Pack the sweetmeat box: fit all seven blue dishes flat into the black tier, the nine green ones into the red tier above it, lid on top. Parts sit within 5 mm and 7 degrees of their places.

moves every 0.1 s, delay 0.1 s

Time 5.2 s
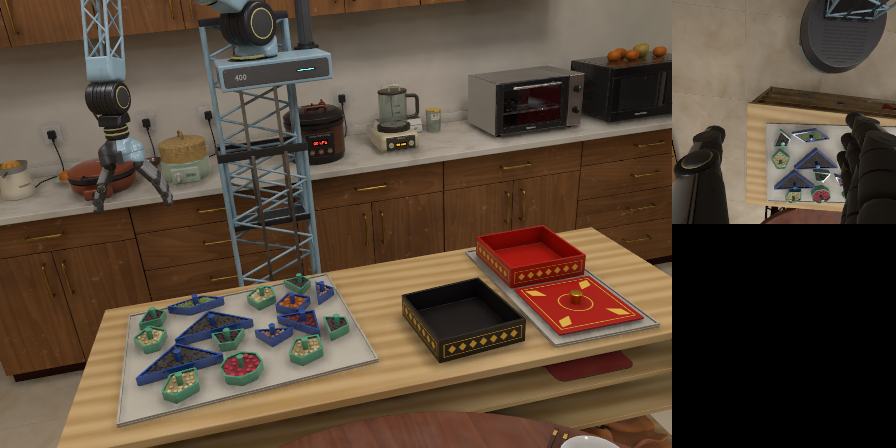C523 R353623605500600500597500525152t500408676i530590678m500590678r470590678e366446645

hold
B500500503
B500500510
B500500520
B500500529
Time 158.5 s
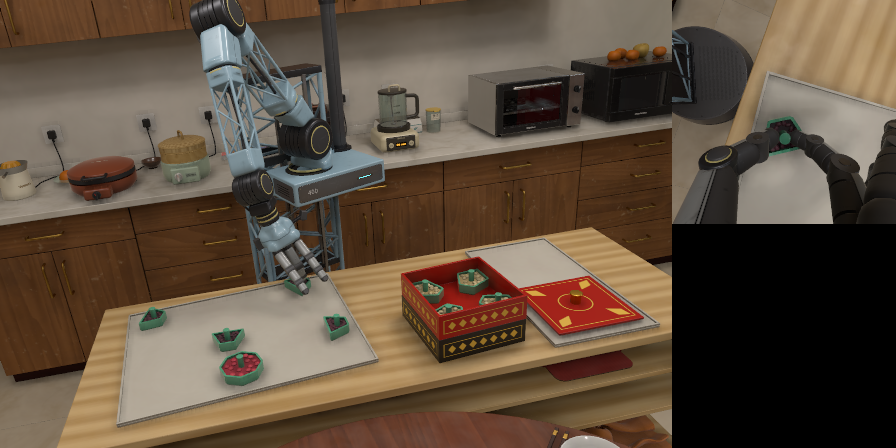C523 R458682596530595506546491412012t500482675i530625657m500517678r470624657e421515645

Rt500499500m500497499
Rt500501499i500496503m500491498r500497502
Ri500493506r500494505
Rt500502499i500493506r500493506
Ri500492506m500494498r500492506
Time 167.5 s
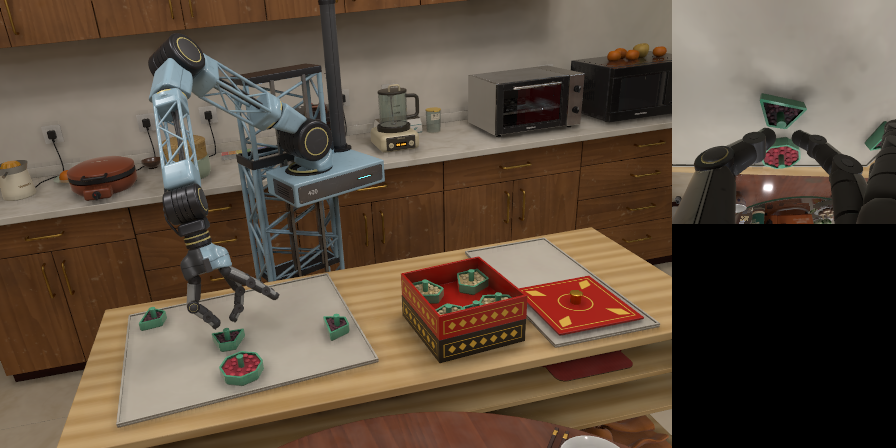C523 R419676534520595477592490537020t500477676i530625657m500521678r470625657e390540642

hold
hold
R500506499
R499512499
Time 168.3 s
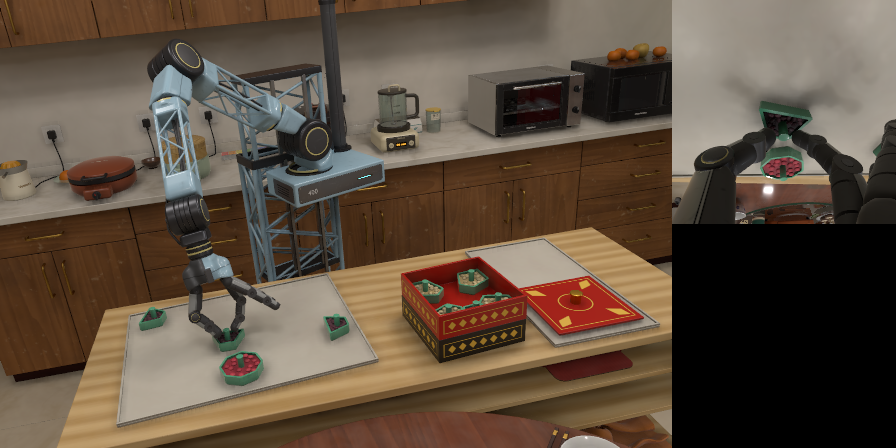C523 R419682534520595476592490537020t500477676i530625657m500521678r470625657e389543639

R500500500
R500500500t500501500m500498500
Rt500505500m500494500
hold
Rt500505500m500494500
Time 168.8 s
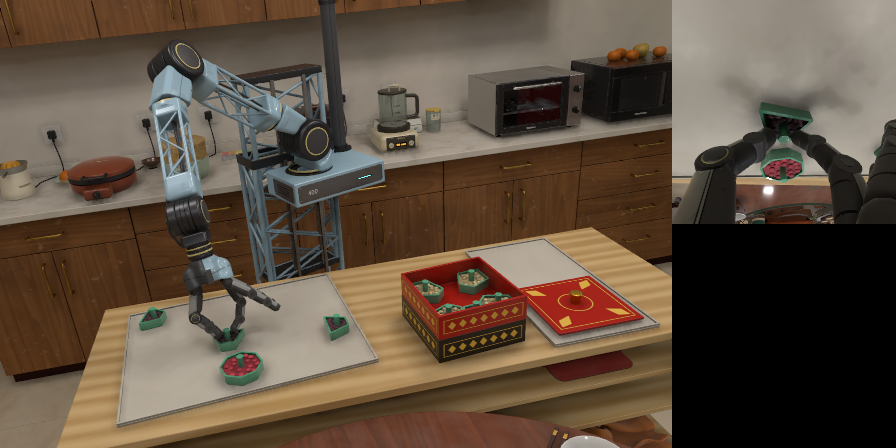C523 R419682534520595476592490537018t500478676i530625657m500519678r470625657e389543638

Rt500505500m500494499
Rt500501500m500497499
Rt500503499i500497503m500494497r500496503
Ri500493506r500493506
Rt500504498i500493506m500492497r500493506
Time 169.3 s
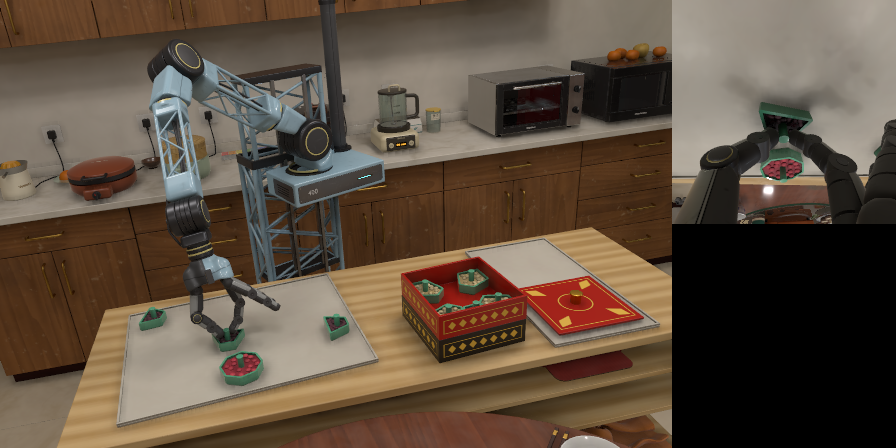C523 R419682534520595476592490537010t500482676i530625657m500515679r470624657e389543638

Ri500494505m500493498r500492506
Ri500494505r500492506
Ri500495504r500492506
Ri500497502r500492505
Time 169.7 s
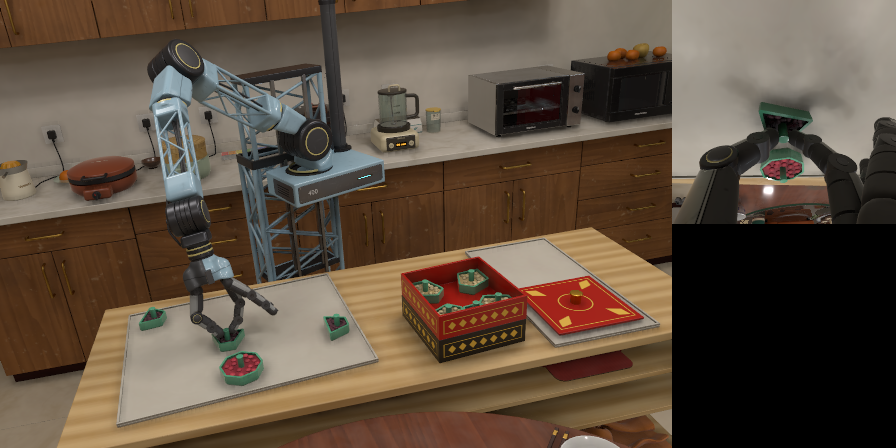C523 R419682534519595476592490537010t500482676i530617664m500515678r470615665e389543638

R500498500
R500488500
R501476500i500497502e499491511
R503462501e503483516
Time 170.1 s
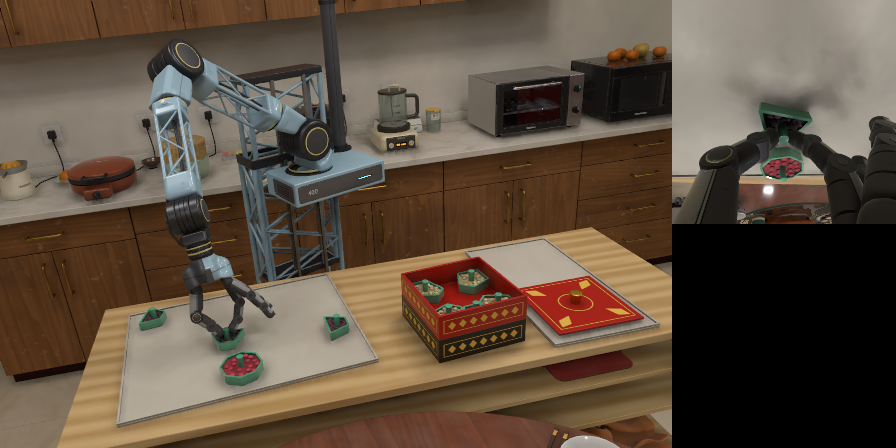C523 R419681534520595476592490537010t500482676i530613666m500514678r470607670e390542639

R508454501500502500500
R520452501500505499500i500497502
R532456501500508499500
R542465501501510500500
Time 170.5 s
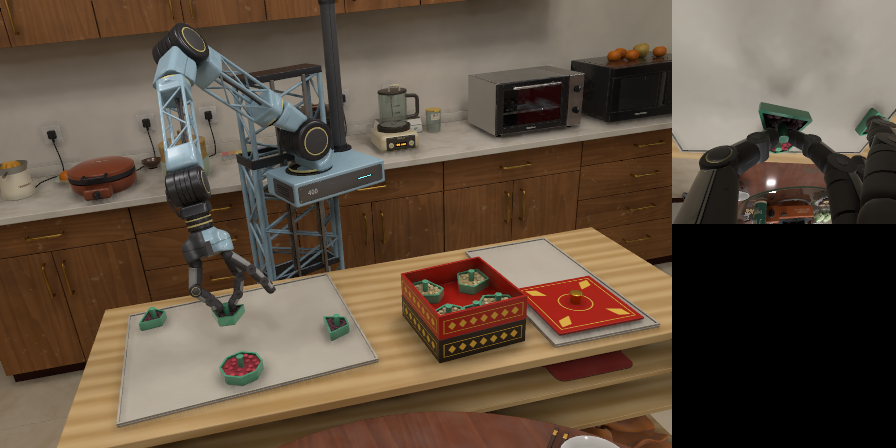C523 R423662534519595475594490534010t500482676i530610668m500514678r470606670e394532646

R550473501501512500500
R554482501500513500500
R555489501500514500500
R557494501500514500500e540485492
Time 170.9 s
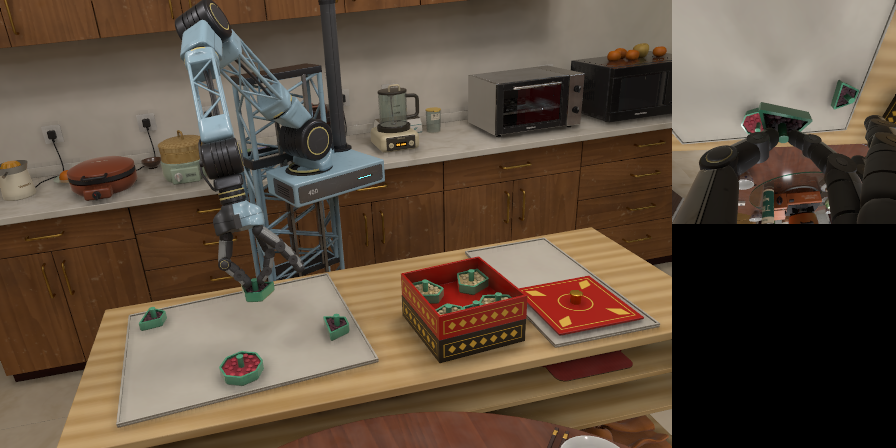C523 R443650536514595472598490517010t500482676i530609669m500514678r470607670e413518647

R557497501500514500500e530492491
R555499502500514500500e525496489
R555499501500514500500e524498487
R557500501500514500500e523501485
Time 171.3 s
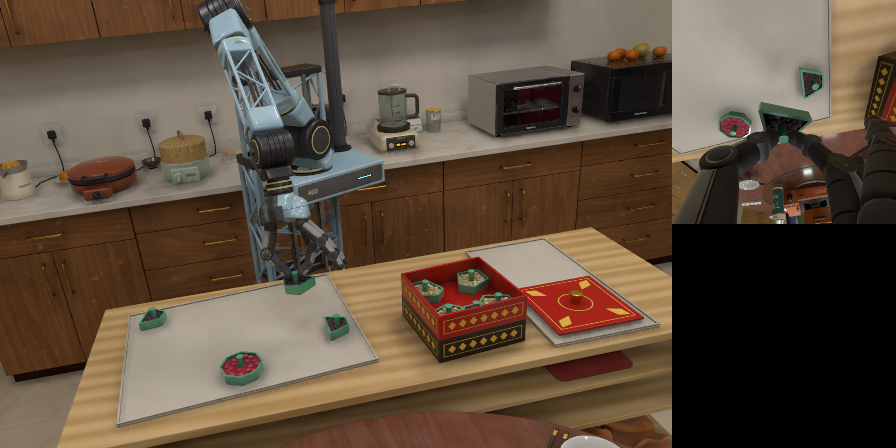C523 R467649537508595470599490495010t500482676i530609669m500514678r470607670e428514644

R557500501500514500500e521504483
R554500501500514500500e522505483
R551499501500514500500e530502484
R551500502500513500500e536501486
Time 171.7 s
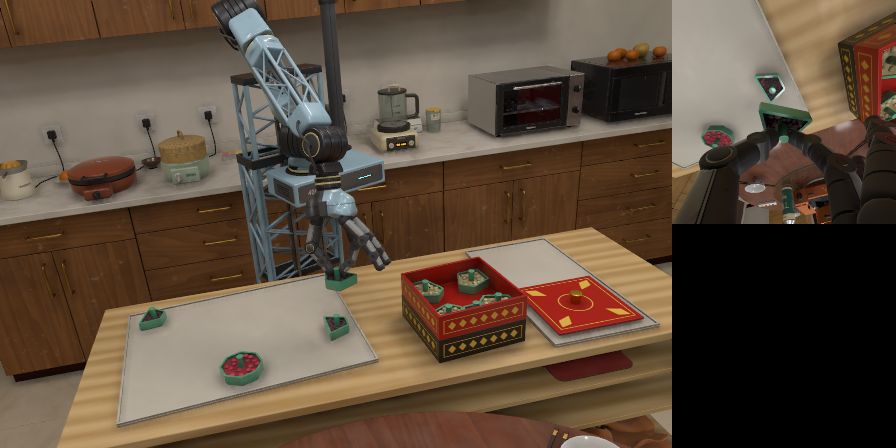C523 R491649538501595469596491474010t500482676i530609669m500514678r470607670e439515637

R552500501500513500500e539502486
R552500501500513500500e539504486
R553499501500513500500e539506485
R555500502499514500500e539508485
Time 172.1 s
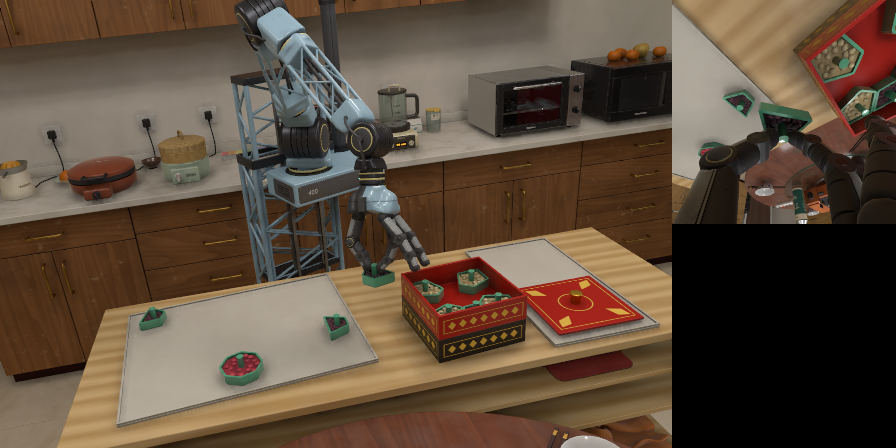C523 R513649539495595470589491455010t500482676i530609669m500514678r470607670e455516631

R556500501499514500500
R557500501500514500500
R557499501500514500500
R557500501500514500500e542518485
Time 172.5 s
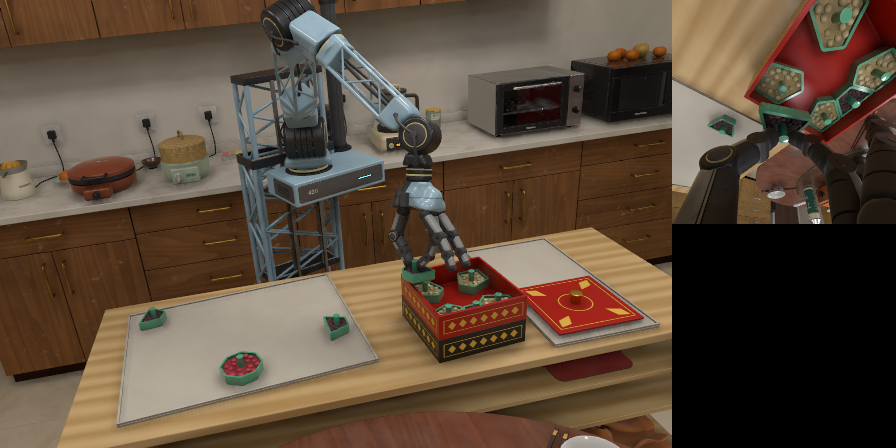C523 R537649540488595471577491437010t500482676i530609669m500514678r470607670e473521625

R557500501500514500500e542521485
R556501500500514500500e543523486
R554501501499513500500e542523488
R547502502499512500500
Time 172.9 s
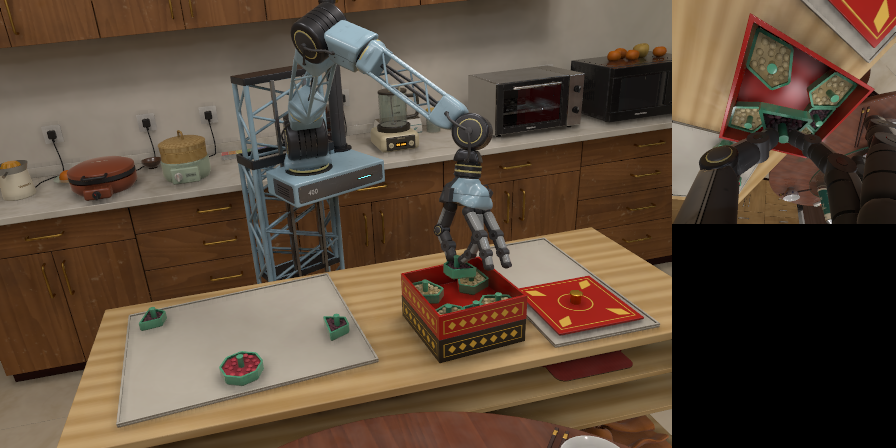C523 R561649541482595475562491422010t500482676i530609669m500514678r470607670e491529619

R534506501499509500500
R522507500500505500500
R510504500500502500500
hold
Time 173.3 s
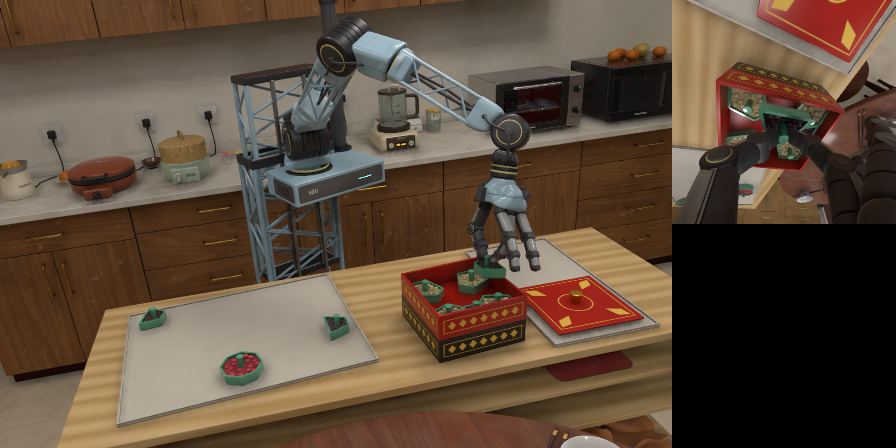C523 R577652542478595478550491414009t500482676i530609669m500514678r470607670e505538616

hold
hold
R498505498499499499500
R497510498499499498500
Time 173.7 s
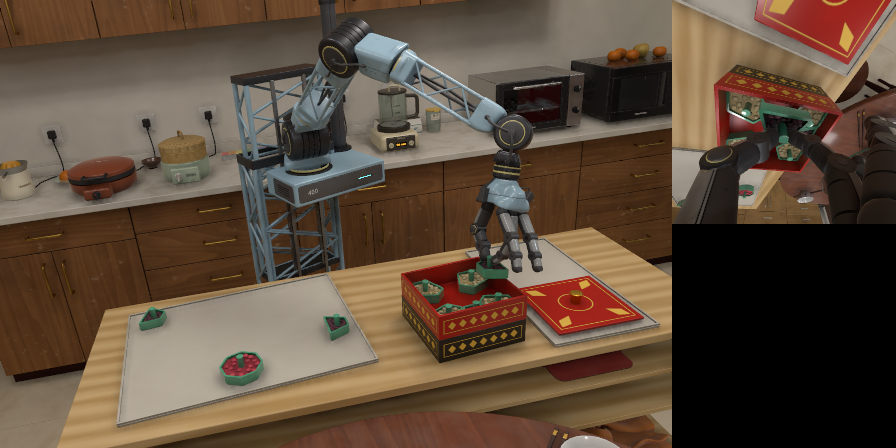C523 R578652542478595478550491414010t500482676i530609669m500514678r470607670e505538616

R497516498499499498500
R499519499
R500518501
R500515501e501508494
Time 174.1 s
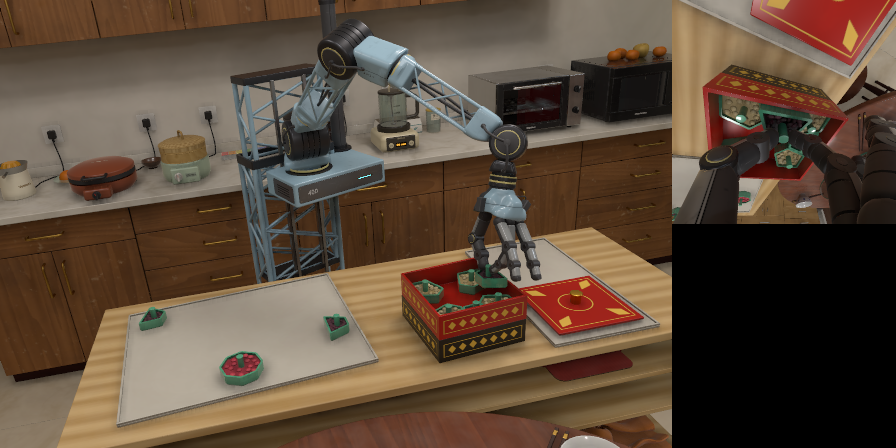C523 R577658541480595476551489414009t500482676i530609669m500514678r470607670e505539615

R500512500
R500512499
R501512500
R500511501
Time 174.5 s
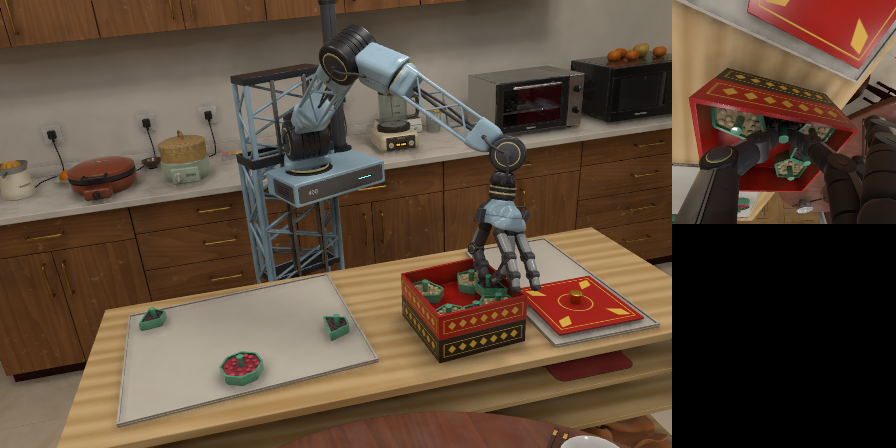C523 R577664541480595476551489415009t500482676i530609669m500514678r470607670e506542613

R499507501
hold
R500501500
hold
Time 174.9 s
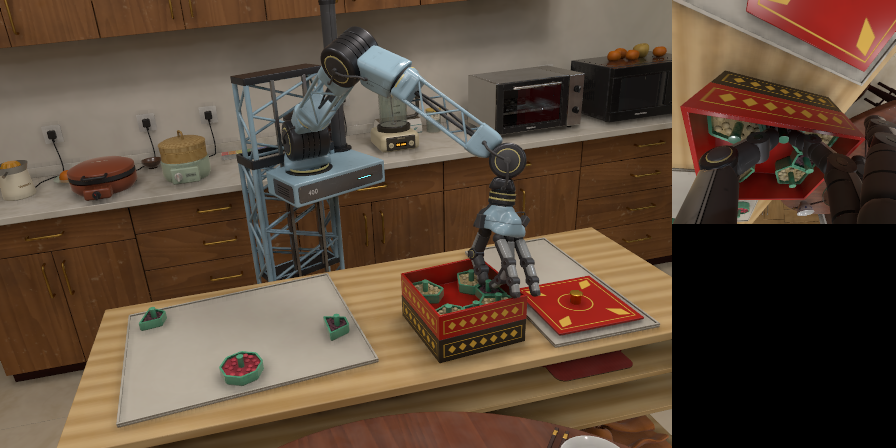C523 R577667542480595476551489415009t500482675i530609669m500514678r470607670e506543613

Rt500503499i500499500m500495498
R500500500t500501500m500498500
R500499500t500499500i500501500m500501500
R500498500
R500495500t500499500m500501500
R500487500t500499500m500501500
R497479500500501500500t500497500i500501499m500503500
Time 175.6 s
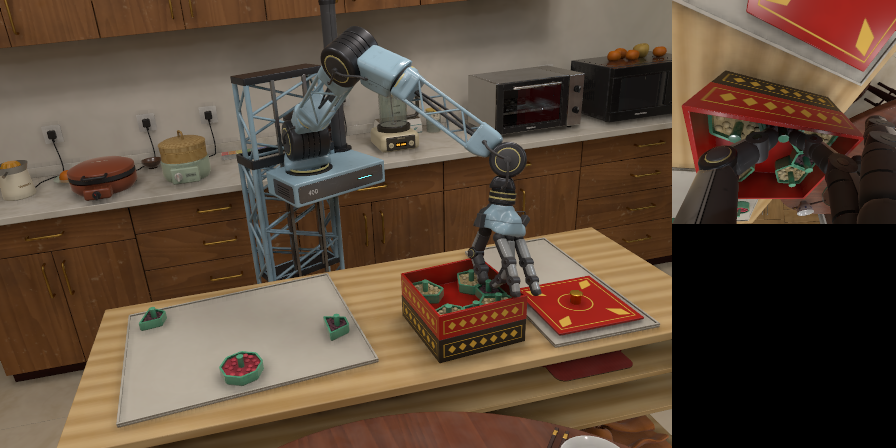C523 R577667542480595476551489415012t500480676i530610669m500516679r470607670e506543613

R484477500502503498500t500496500i500504497m500505500r500503498
R470481500503504495500t500497500i500505496r500510493e467482503
R456487500504506493500m500503499r500512492e456480503
R449492500504508492500i500514489r500511492e453480505
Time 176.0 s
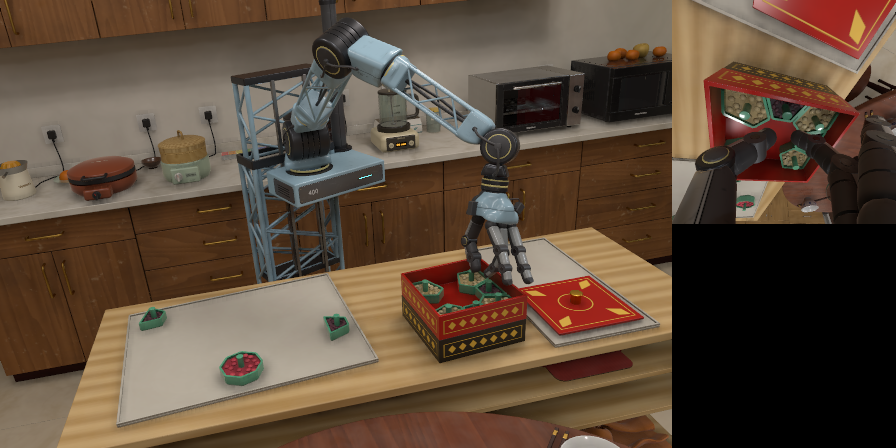C523 R571658541483596479547489413019t500477676i530610669m500520679r470610668e499537615

R447496501504508491500r500508494e451482506
R446498501504508491500i500511491r500506495
R445499501504508490500r500505496
R446500500504508490500i500503497
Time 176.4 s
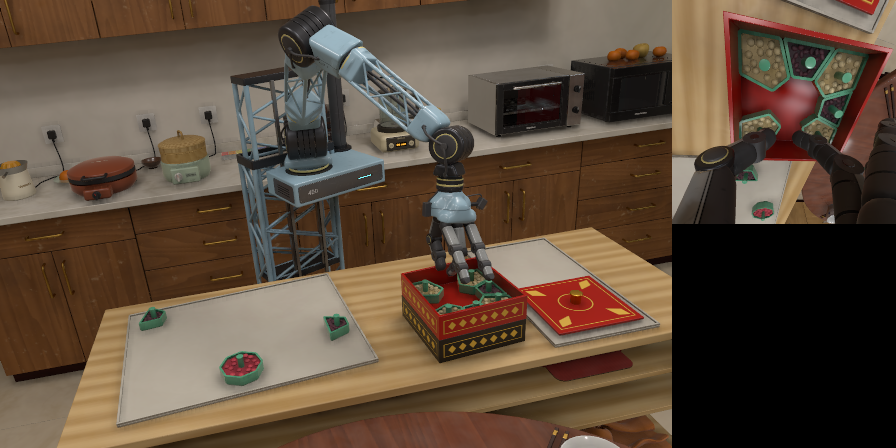C523 R546656541495599486534488407021t500477676i530622659m500521678r470622659e474527618

R446500500504509490500
R446501501503509490500e451494510
R446501501502508491500e450496511
R446502501502508491500
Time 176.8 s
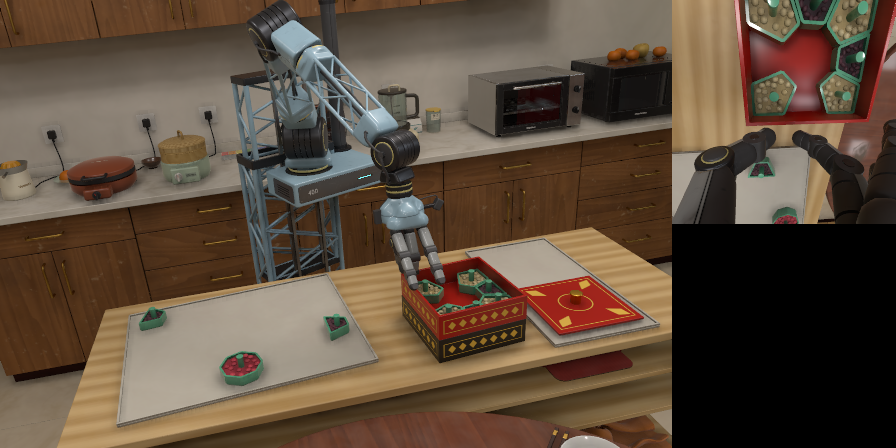C523 R526656541506599490522489403021t500477676i530624657m500521678r470625657e458524621

R447506501502508490500
R447510501502508490500
R449516501502507490500
R453522501501507491500e453515504
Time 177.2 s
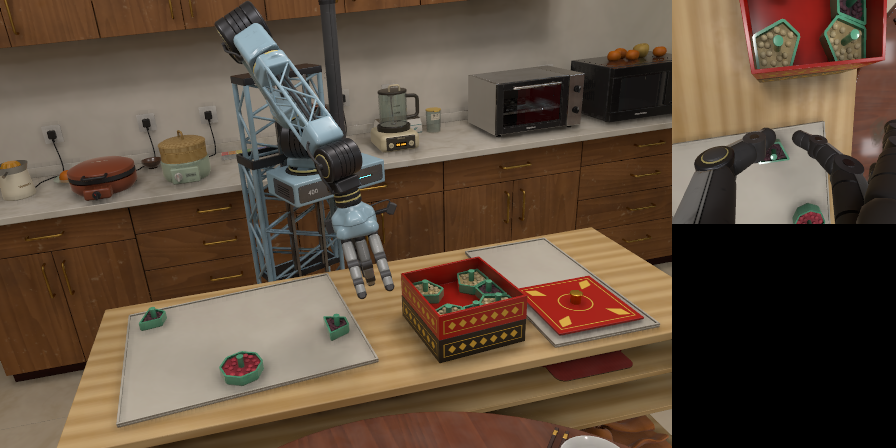C523 R503658541518598491509489401021t500477676i530625657m500521678r470625657e438524626

R461529501500506493500e461519500
R472533502500504495500e471520495
R485531501500502497500e483518491
R493523500e492513491
